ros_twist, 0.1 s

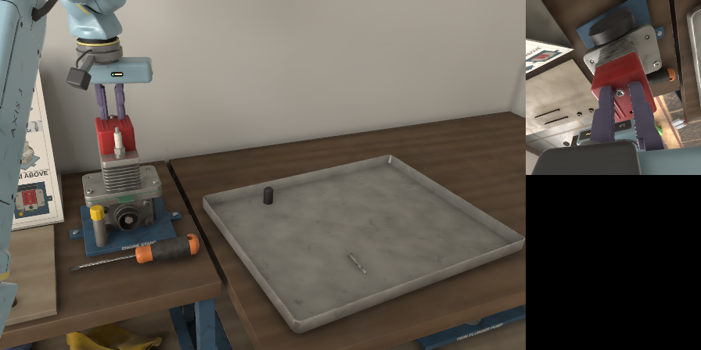R 596 -186 206, 0 0 -100, -20 -98 0, 16. Base. Camera -201 -146 507, 81 -33 -48, -36 -93 3

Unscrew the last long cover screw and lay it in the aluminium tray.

twist: {linear: {x: 0.011, y: -0.009, z: 0.000}, angular: {x: 0.00, y: 0.00, z: -2.06}}
gripper: {position: 0.015}
cmd_vel: {linear: {x: 0.000, y: 0.000}, angular: {z: 0.00}}
